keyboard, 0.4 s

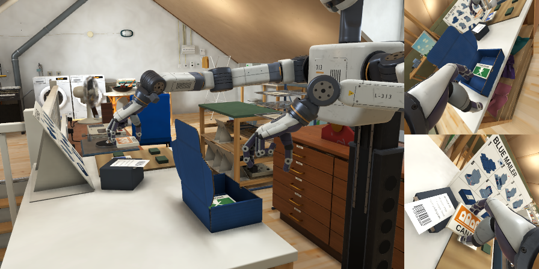R -277 274 1194, -6 98 17, -94 0 -34, 67, tips 15 5 125, 24 88 126, 7 88 125, -10 42 56, -22 41 51. L 159 263 828, -8 100 3, 96 9 -28, 72, tips 15 -3 125, 24 -90 126, 6 -91 125, -10 -40 66, -22 -39 59. Base. Camera 1264, -1 22 98, 100 3 0

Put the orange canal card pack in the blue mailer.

R> x15 B 1 75 0.1
